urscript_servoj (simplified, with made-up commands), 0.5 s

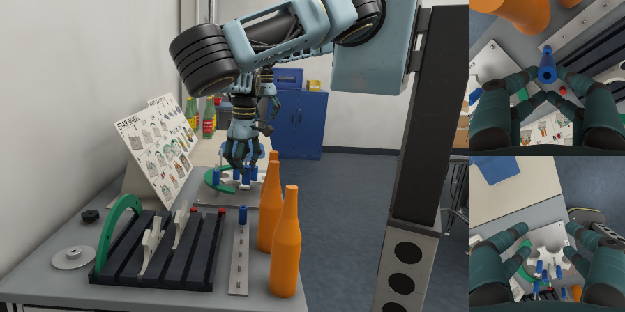R joints 88 63 -103 102 -95 78 32, 462 -307 212, -2 -4 -100, -99 -14 3, 46, tips 18 -31 131, 19 31 131, -19 31 130, -19 -31 130. L joints 59 52 -90 129 59 -83 -21, 315 143 149, 0 -1 -100, 18 98 -1, 17, tips 18 17 131, 19 -16 131, -19 -7 128, -19 6 128. Torso joints 856. Base. Camera -78 879 426, 47 -83 -29, -86 -50 4
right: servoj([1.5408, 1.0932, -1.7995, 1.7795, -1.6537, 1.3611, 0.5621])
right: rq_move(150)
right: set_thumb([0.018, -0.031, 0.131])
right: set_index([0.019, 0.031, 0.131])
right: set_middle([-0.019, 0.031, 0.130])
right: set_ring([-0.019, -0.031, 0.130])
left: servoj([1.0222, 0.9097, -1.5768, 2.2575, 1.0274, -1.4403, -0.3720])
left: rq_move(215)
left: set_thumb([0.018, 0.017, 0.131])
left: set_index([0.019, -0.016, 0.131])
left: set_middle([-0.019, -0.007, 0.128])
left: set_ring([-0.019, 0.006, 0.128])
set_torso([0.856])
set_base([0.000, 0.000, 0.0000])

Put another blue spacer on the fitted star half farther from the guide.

right: servoj([1.5412, 1.0961, -1.7995, 1.7832, -1.6540, 1.3607, 0.5628])
right: rq_move(149)
right: set_thumb([0.018, -0.031, 0.130])
right: set_ring([-0.019, -0.031, 0.131])
left: servoj([1.1170, 0.3882, -1.5893, 1.8614, 1.1117, -1.4973, -0.6971])
left: rq_move(250)
left: set_thumb([0.018, 0.011, 0.129])
left: set_index([0.019, -0.006, 0.127])
left: set_middle([-0.019, -0.004, 0.126])
left: set_ring([-0.019, 0.004, 0.126])
set_base([0.000, 0.000, 0.0002])
